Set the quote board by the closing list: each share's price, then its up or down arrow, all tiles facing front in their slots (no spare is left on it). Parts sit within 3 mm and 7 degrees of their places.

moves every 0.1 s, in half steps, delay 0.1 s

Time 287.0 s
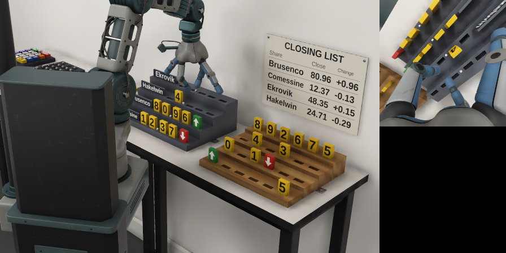C525 R506664689504600506572493569021t500480657i624500638m500520658r376500638e461578630

R584506430498500502500
R586508430
R586510430498500502500
R584510432
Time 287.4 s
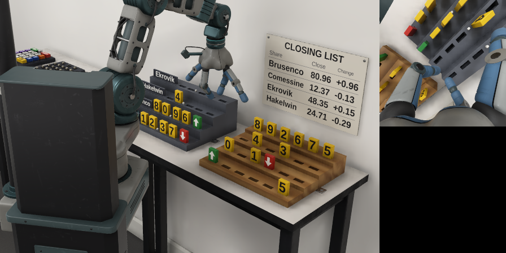C525 R525666674502600506572494570021t500480657i624500638m500520658r376500638e470577625

R584510432
R584510430500500502500
R584510430498502502500
R586508430498502502500
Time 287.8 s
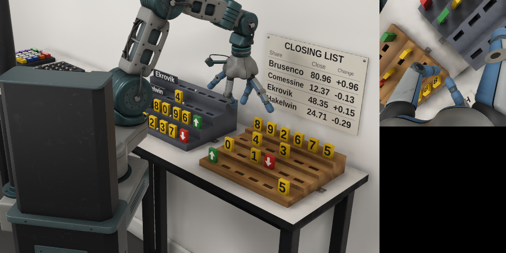C525 R542668659500600506572496570021t500480657i624500638m500520658r376500638e482579621

R584510432
R584510430500500502500
R584510432
R586508432498500500500
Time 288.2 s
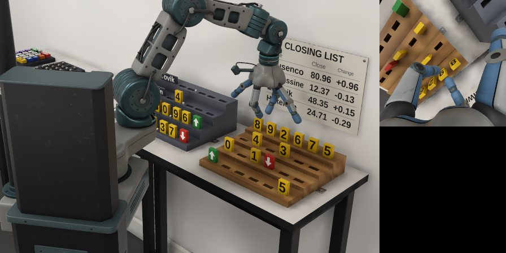C525 R561670644499600505572497569021t500480657i624500638m500520658r376500638e496582616

R584508430498500500500
R584510432498500502500
R584512432
R581514435
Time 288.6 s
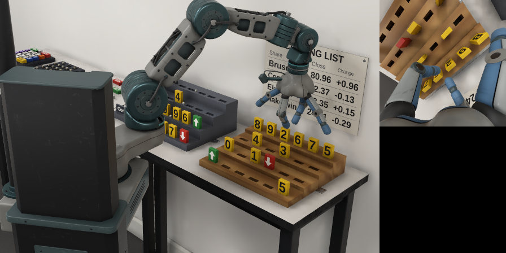C525 R579672630497600504572499569021t500480657i624500638m500520658r376500638e512588610

R566518444500500500500
R551522457
R528530478500500500500
R509532494
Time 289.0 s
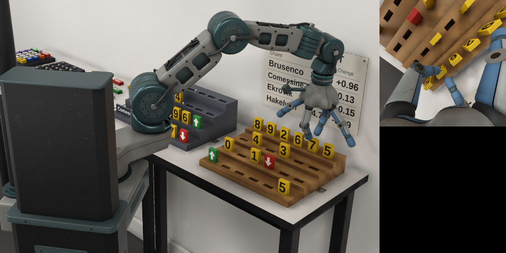C525 R592676619496600504572500570021t500480657i624500638m500520658r376500638e525596603

R498528502
R498520502
R500510500
R500504498
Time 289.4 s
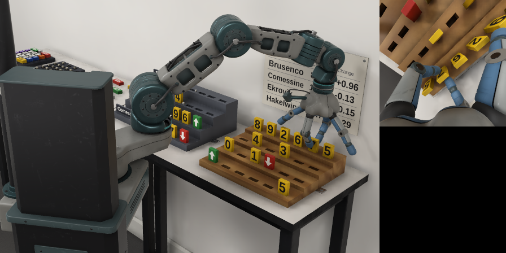C525 R593682619496600504572500570021t500480657i624500638m500520658r376500638e527599603

hold
hold
Rt500507500m500494500
hold
Rt500505500m500494500
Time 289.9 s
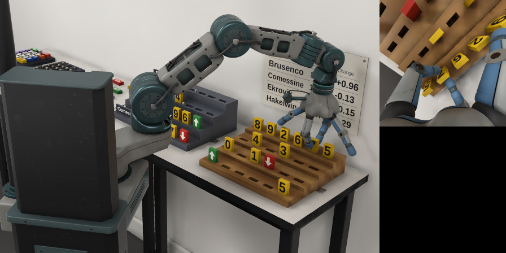C525 R593682619496600504572500570019t500481657i624500638m500519658r376500638e527599603

Rm500495500
Rt500501500m500495500
Rm500494499
Rt500503500m500493499
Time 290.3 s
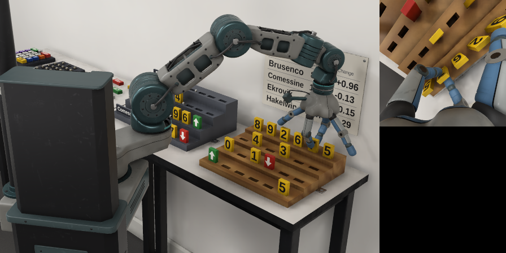C525 R593682619496600504572500570010t500485658i624500638m500514658r376500638e527599603

Rt500504499m500492497
Rt500505498m500491496
Rt500506497m500492496
hold
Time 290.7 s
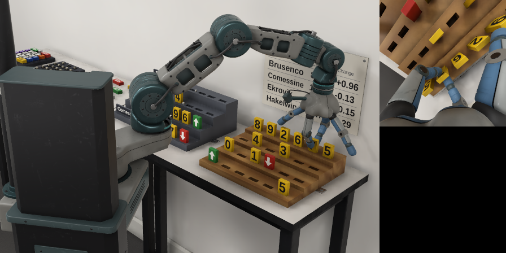C525 R593682619496600504572500570008t500485659i624500638m500512659r376500638e527598603

hold
R500486500
R500470500
R500448500
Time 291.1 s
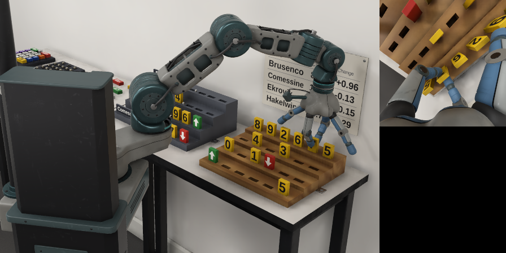C525 R593680619496600504572500570008t500486658i624500638m500512659r376500638e526598603

R496432503
R483422516
R465420529
R442438546
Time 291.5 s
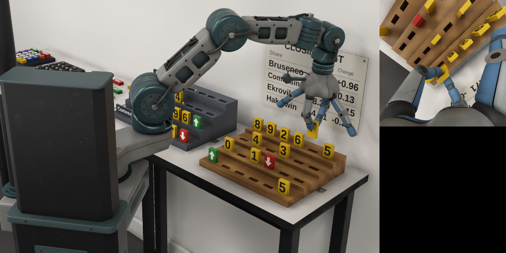C525 R590665621497600504572500569008t500486658i624500638m500512659r376500638e524594602

R424464560
R416488568
R412500569
R414506568e428476539
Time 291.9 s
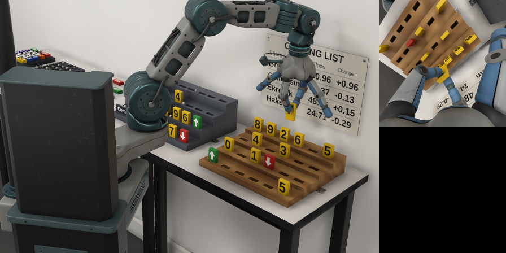C525 R574659633497600504572500569008t500486658i624500638m500512659r376500638e511586607

R414506568e430482538
R412508571
R414508568
R414508568
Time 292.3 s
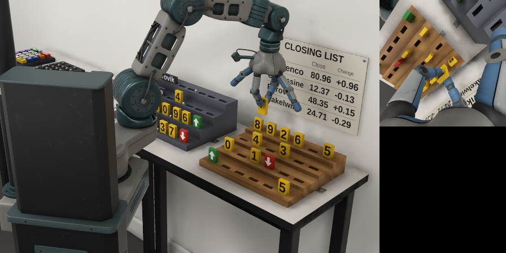C525 R555660648497600504572500569008t500486658i624500638m500512659r376500638e495581615

R414506568
R414506570
R414508568
R414508568
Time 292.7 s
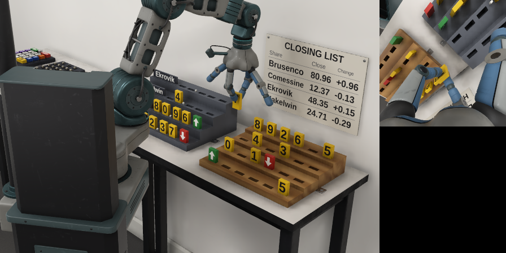C525 R537662663497600504572500569008t500486658i624500638m500512659r376500638e483579620

R414508568
R414508570
R414508568
R419510563
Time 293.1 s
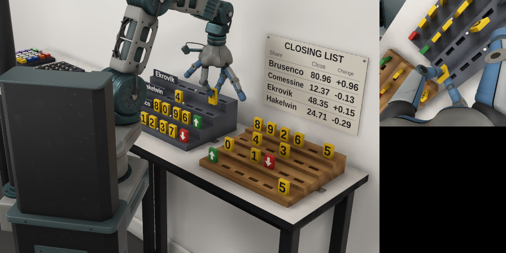C525 R518664677497600504572500569008t500486658i624500638m500512659r376500638e473578626

R426510558
R442512546
R458514535
R479520518
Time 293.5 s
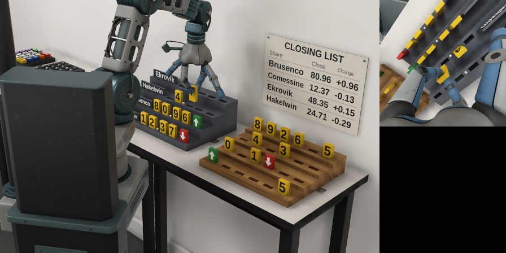C525 R504666688497600503572500569008t500486658i624500638m500512659r376500638e466579631

R493522505
R500514500
hold
hold
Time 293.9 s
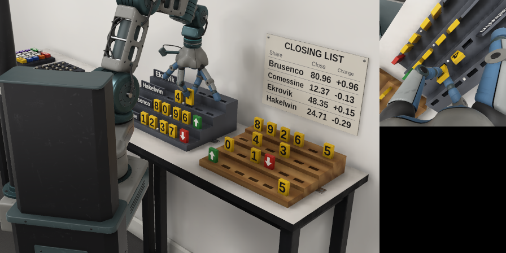C525 R502670690496600504572500569008t500486658i624500638m500512659r376500638e465579633

hold
R500506500
R502512502
R502514502
R500514500
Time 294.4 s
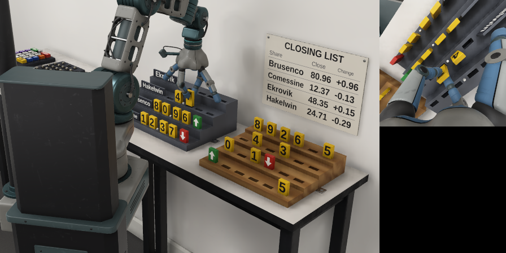C525 R502672690496600504572500570008t500486658i624500638m500512659r376500638e466580633

R500518498
R500518500
R500512500
hold
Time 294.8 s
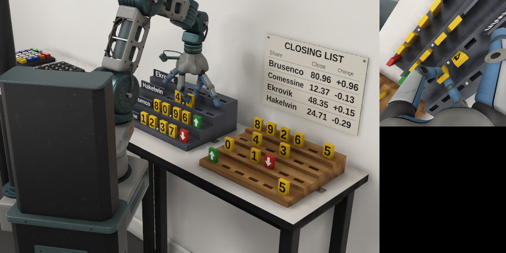C525 R502675690496600504572500570008t500486658i624500638m500512659r376500638e467580634

hold
hold
R500500500t500500499m500500499
R500502500t500499500m500499500
Rt500498500m500502500
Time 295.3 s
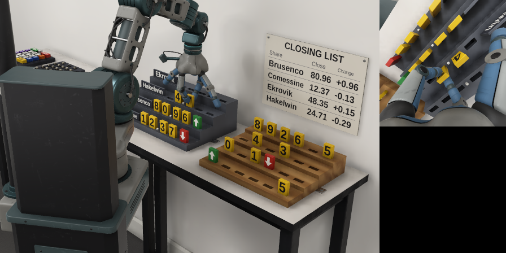C525 R502675690496600504572500570008t500486658i624500638m500513659r376500638e467580634

Rt500496500m500504500
Rt500492500m500510499
Rt500494500m500507499
Rt500499500m500504499
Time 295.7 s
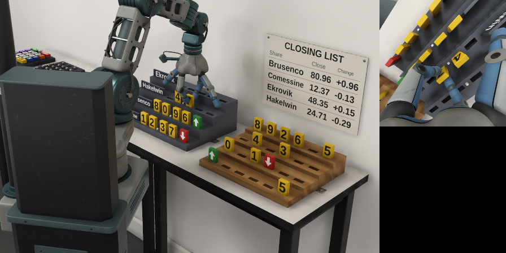C525 R502676690496600504572500570017t500481658i624500638m500517659r376500638e467581634

Rm500500499
hold
R500490500
R500478500
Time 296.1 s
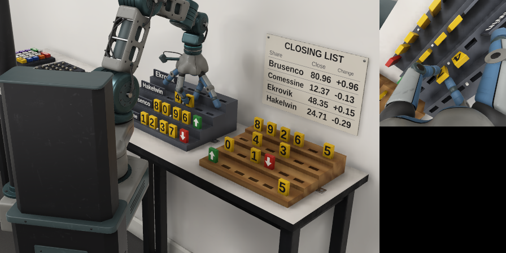C525 R502676690496600504572500570022t500480658i624500638m500520658r376500638e467581634

R506464491
R514454477
R529460453
R547476427
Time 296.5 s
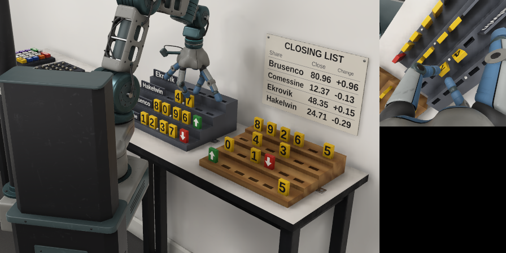C525 R503669688497600504572500569021t500480658i624500638m500520658r376500638e466579631

R556494413498500498500
R559508409
R557516409
R559518409498500498500
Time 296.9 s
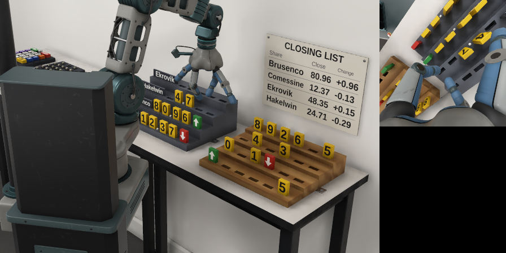C525 R514666671497600504572499570021t500480658i624500638m500520658r376500638e467576622

R559516409
R558518411
R557518409498502498500
R559518409
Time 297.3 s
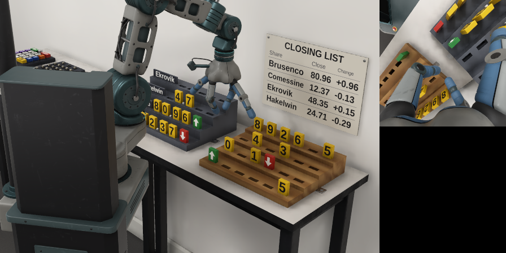C525 R527670652498600503572500570021t500480658i624500638m500520658r376500638e473575616

R557516409498500498500
R557518409498500498500
R557518409
R560516411498500498500
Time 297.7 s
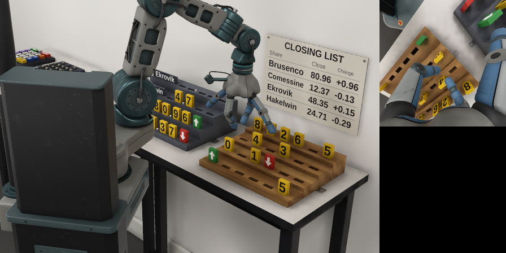C525 R540674632499600502572500570021t500480658i624500638m500520658r376500638e480575610

R560518411
R558520411
R549522421498500498500
R540526437
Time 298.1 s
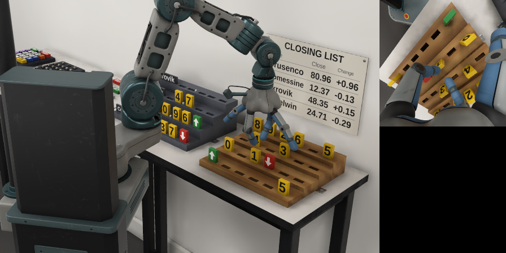C525 R552678613499600501572500570021t500480658i624500638m500520658r376500638e491577603

R525530462
R509534484
R502530498
R498524502
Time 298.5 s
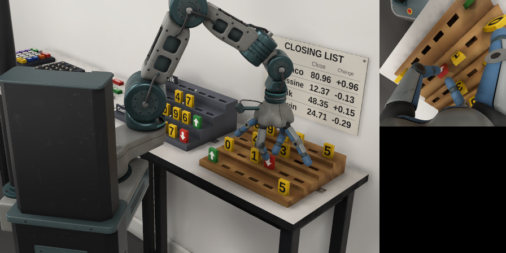C525 R558684604499600500572500570021t500480658i624500638m500520658r376500638e499579600

R498516502
hold
hold
Rt500502500m500498500
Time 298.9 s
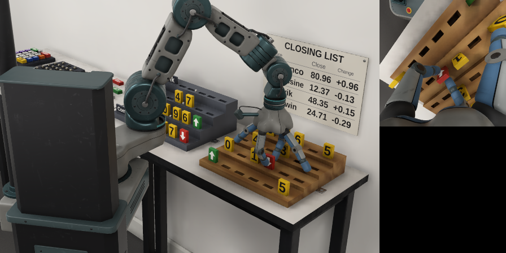C525 R558688604500600500572500570021t500480658i624500638m500520658r376500638e501580600

Rt500506499m500494500
hold
Rm500494500
Rt500502500m500496500
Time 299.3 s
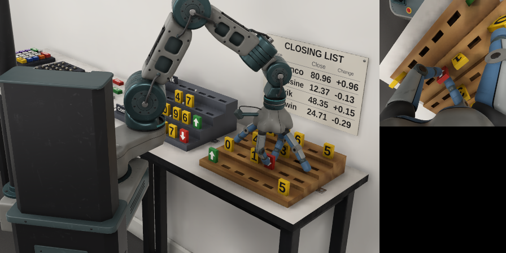C525 R558688604500600500572500570011t500485657i624500638m500515658r376500638e501580600

Rm500495500
Rt500502500m500493499
Rt500503500m500492498
Rt500505500m500491497
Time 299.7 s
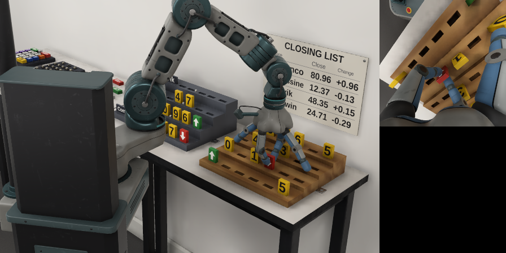C525 R558688604500600500572500570009t500485658i624500638m500512659r376500638e501580600

Rt500506498m500492495
Rt500507496m500494496
hold
hold
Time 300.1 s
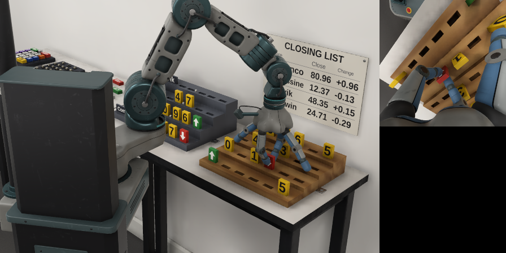C525 R558688604500600500572500570008t500487658i624500638m500513659r376500638e501580600

R500486500
R500470500
R500448500
R496434503
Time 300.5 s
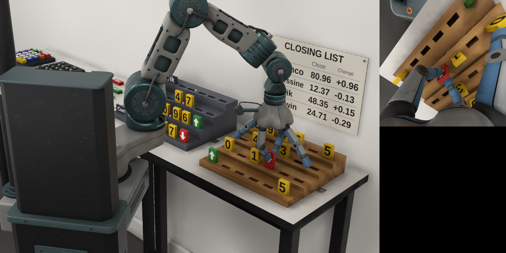C525 R558684604500600500572500570008t500487658i624500638m500514659r376500638e499579600

R489422518
R479418539
R464436564
R453460583
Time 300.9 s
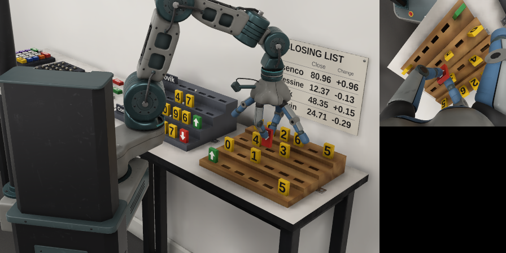C525 R555667610500600500572500570008t500487657i624500638m500514659r376500638e490575601

R447482594e453496538
R444496597
R444502597
R445504595
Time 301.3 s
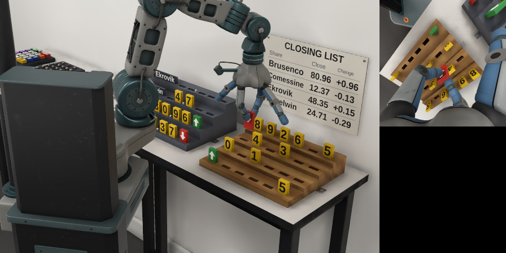C525 R544664630500600500572500570008t500487657i624500638m500514659r376500638e480574608

R445504595
R446504596
R446504596
R447504594
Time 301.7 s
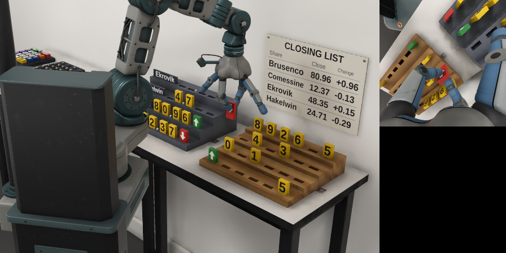C525 R532665650500600500572500570008t500487657i624500638m500514659r376500638e474575615

R449506590
R453508583
R464510564
R473512546
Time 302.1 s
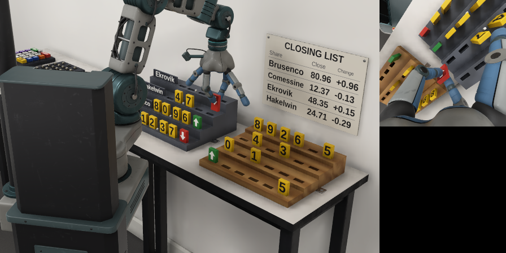C525 R521666668500600500572500570008t500487657i624500638m500514659r376500638e471576623

R487516525
R496520509
R500516500
hold
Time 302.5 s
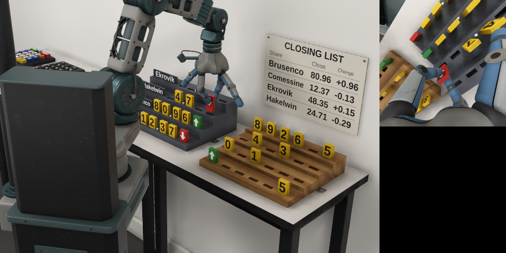C525 R518670673500600500572500570008t500487657i624500638m500514659r376500638e470578626

hold
hold
R500504500504500497500
R500508498507500495500
R500512498
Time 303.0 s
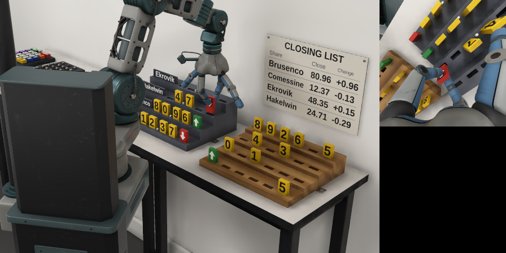C525 R519671673500600501572499570008t500487657i624500638m500514659r376500638e470577626

R500516500
R500520502
R500518500
R500510500
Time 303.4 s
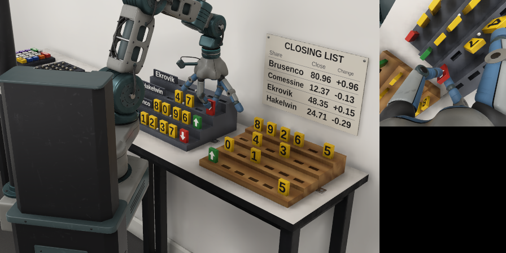C525 R519674673502600503572496570008t500487657i624500638m500514659r376500638e470577626

hold
R500500500
hold
Rt500499500m500498499
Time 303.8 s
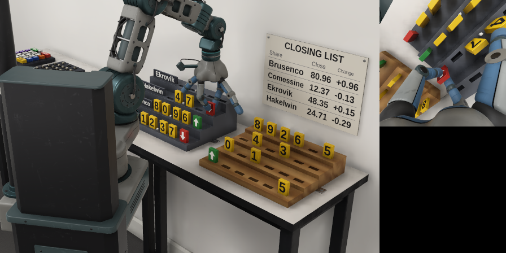C525 R519675673502600503572496570008t500487657i624500638m500514659r376500638e470578626

Rt500499500m500499500
R500502500m500501500
Rt500498500m500503500
Rt500496500m500505500
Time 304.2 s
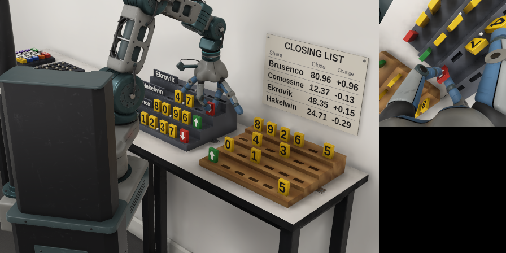C525 R519675673502600503572496570010t500485658i624500638m500514659r376500638e471578626

Rt500493500m500507499
Rt500496500m500505499
Rm500502499
hold
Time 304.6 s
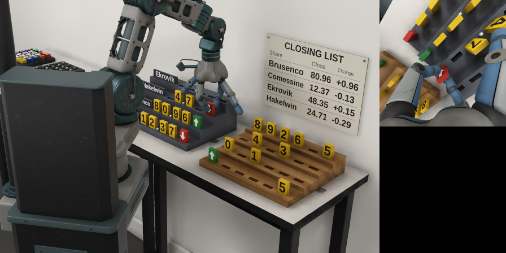C525 R519676673502600503572496570022t500480658i624500638m500520658r376500638e471578626

hold
R500486500
R502472498
R515458491
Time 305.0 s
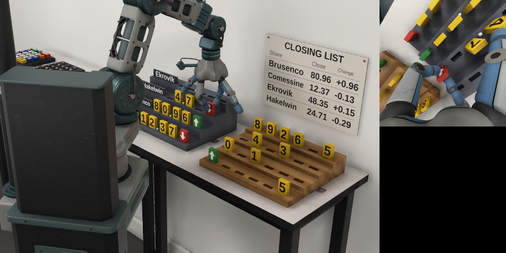C525 R519674673502600503572496570022t500480658i624500638m500521658r376500638e470578626

R531454482
R556466464500502502500
R576484450
R590500441501500504500
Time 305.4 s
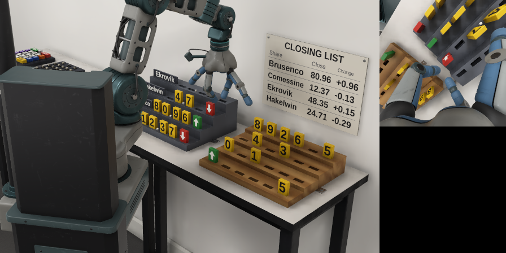C525 R527666668502600504572496569022t500480658i624500638m500521658r376500638e472576623

R592510441
R590516441500500502500
R589518444500500502500
R591518443500500502500
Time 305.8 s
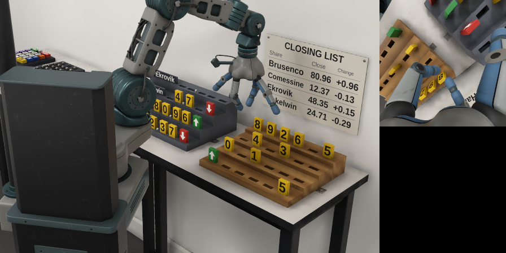C525 R547668655499600504572498569022t500480658i624500638m500521658r376500638e486579619

R590518441500500502500
R588518442500500502500
R585520444500500502500
R571524455
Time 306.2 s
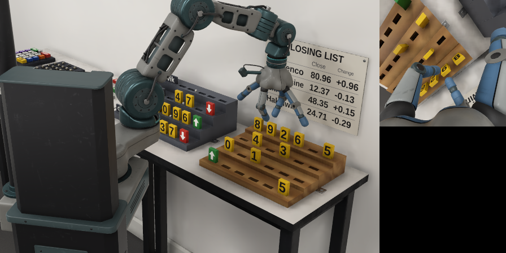C525 R566672643497600504572500570022t500480658i624500638m500521658r376500638e502584615

R553528467500500500500
R527532482
R509534494
R500528500
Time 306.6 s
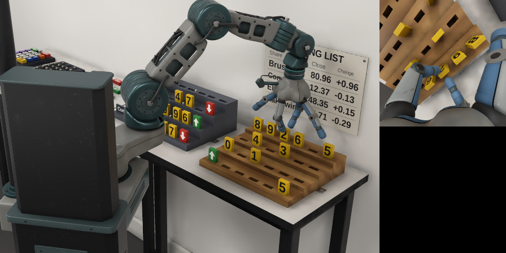C525 R575678637496600504572500570022t500480658i624500638m500521658r376500638e513590612

R498520502
hold
hold
hold
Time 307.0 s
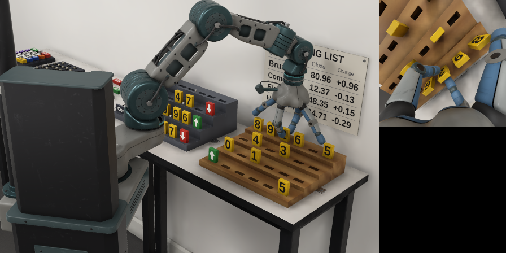C525 R575682637497600504572500570022t500480658i624500638m500521658r376500638e514591613

hold
Rt500507500m500494500
R500500500
Rm500494500
Rm500495500
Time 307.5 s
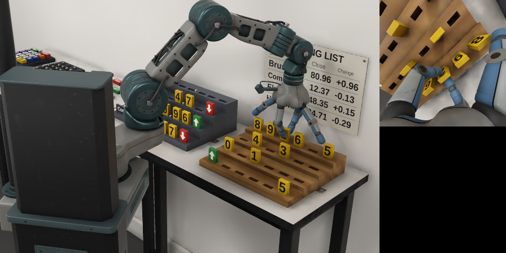C525 R575682637497600504572500570012t500485658i624500638m500516658r376500638e514591613

Rm500495499
Rt500501499m500492498
Rm500491497
Rt500502498m500491497
